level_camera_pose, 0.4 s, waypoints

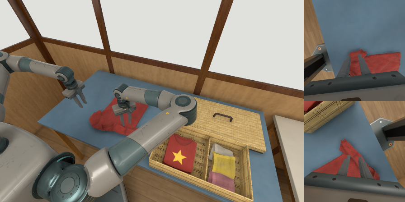R -160 745 516, -3 100 -5, -88 -6 -47, 33. L -481 718 653, 2 100 3, 38 -4 92, 30. Base. Camera 1658, 1 72 69, 100 -1 0
R460686379497600495412494453033 L380679413502600503538496592030 B500500500

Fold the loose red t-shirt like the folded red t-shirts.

R447693386495599489448488415033 L376679419502600503538496593030
